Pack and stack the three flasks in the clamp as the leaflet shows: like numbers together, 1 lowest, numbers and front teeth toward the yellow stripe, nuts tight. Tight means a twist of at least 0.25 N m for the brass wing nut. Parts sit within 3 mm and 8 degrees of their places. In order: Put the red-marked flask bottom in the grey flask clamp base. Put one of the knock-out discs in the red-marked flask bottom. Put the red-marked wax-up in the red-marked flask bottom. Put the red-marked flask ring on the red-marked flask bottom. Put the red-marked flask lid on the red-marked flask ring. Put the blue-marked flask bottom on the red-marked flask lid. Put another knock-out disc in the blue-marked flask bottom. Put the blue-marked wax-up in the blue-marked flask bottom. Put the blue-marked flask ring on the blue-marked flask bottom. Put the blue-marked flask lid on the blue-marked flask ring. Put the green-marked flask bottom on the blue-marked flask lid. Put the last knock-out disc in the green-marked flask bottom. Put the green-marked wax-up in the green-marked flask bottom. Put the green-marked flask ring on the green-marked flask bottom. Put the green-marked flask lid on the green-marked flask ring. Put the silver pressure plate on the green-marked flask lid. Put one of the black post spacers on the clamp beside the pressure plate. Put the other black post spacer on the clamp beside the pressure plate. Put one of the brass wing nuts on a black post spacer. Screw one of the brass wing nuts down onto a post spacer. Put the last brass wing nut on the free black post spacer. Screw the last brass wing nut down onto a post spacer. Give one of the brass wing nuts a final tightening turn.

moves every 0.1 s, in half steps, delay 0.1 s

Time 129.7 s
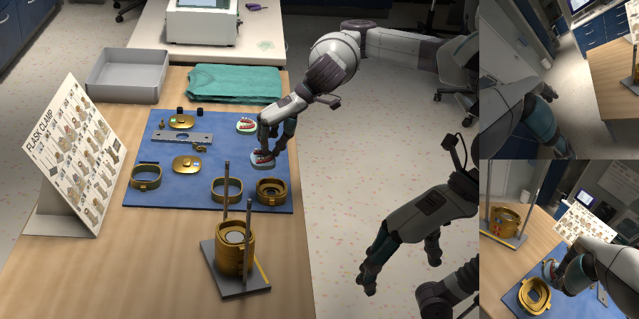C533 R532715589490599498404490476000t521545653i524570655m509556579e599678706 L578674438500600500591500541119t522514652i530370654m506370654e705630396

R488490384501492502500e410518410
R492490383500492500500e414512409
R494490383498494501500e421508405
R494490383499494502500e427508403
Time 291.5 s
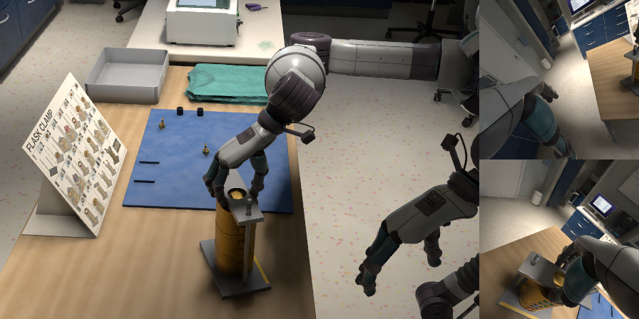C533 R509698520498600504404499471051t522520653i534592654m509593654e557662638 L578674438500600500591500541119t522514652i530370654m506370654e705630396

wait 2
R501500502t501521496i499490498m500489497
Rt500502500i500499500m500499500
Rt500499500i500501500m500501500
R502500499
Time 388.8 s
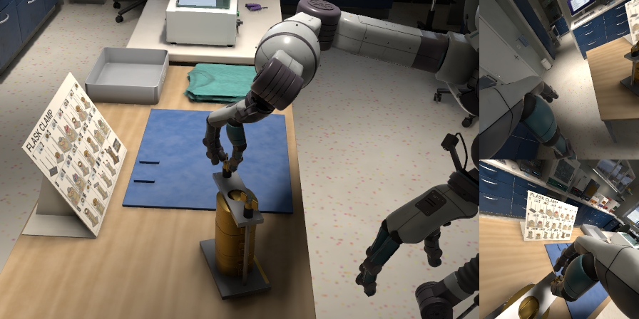C533 R501688539499600497433502574026t521535653i533580655m509582655e557638629 L578674438500600500591500541119t522514652i530370654m506370654e705630397

R502500499500528500500m499492498
R500502500502520499500t505508498
R502502499501514498500m498491497
R502502499499512498500
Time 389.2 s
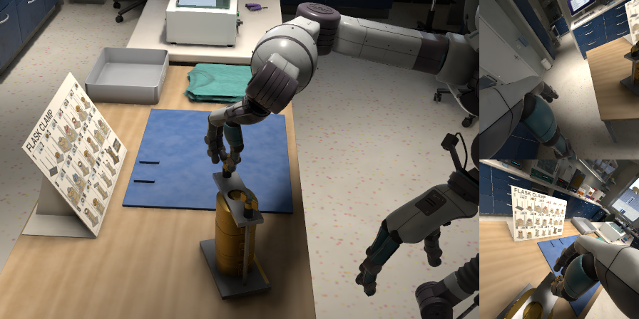C533 R501688539498600497444501583026t521535653i533580655m509582655e556639625 L578674438500600500591500541119t522514652i530370654m506370654e705630397

R502502499500512500500
R502500499500512500500t506508498m499490497
R502500499500512500500
R502500499499512498500
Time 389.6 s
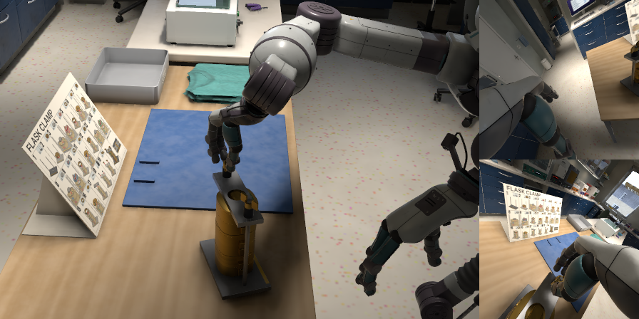C533 R501688539498600498450501586026t521534653i533580655m509582655e556637623 L578674438500600500591500541119t522514652i530370654m506370654e705630397

R502500499499512498500t506509499
R502500499499512498500t506510498m499490496
R502500499500512500500m499489496
R502502499500512500500
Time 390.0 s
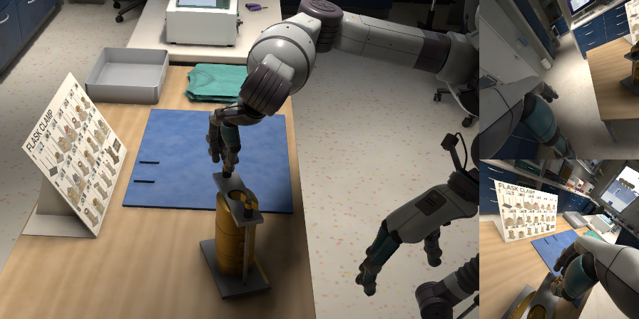C533 R501688539498600498455501589026t521534653i533580655m509582655e556635621 L578674438500600500591500541119t522514652i530370654m506370654e705630397

R502500499500512500500
R501500498498512499500t506510498
R501500498498512499500
R502500499500512500500t507511498m498488496
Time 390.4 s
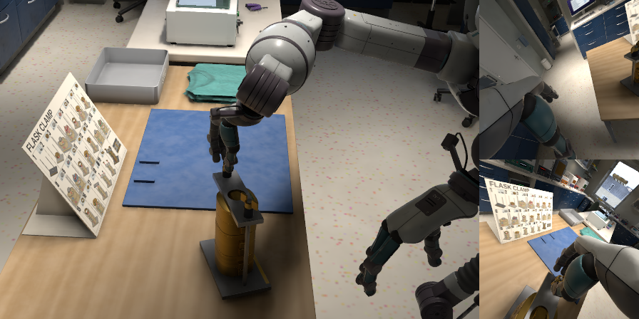C533 R501688539498600497461502592026t521535653i533580655m510582655e557633620 L578674438500600500591500541119t522514652i530370654m506370654e706630397

R501500498500512500500
R501500498500514500500
R502502499499518498500
R502502499499524498500t507511498m498487495
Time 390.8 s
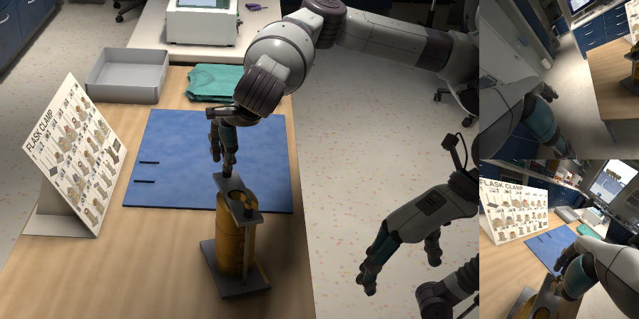C533 R501688539497600498470501595025t521535653i533580655m509582655e558630617 L578674438500600500591500541119t522514652i530370654m506370654e705630397

R502500499500530500500
R504500499500532500500
R503500497499528498500m499487495
R501500498499520498500
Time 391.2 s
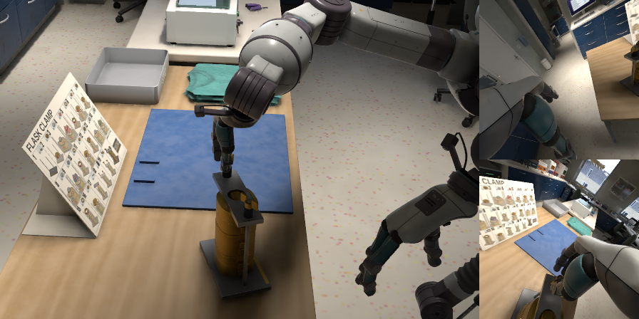C533 R500688540497600499486501599025t522535653i533580655m508581655e559626613 L578674438500600500591500541119t522514652i530370654m506370654e705630397

R501500498500514500500
R502500499500514500500
R501500498500514500500
R501500498499512498500t506511497m499486495
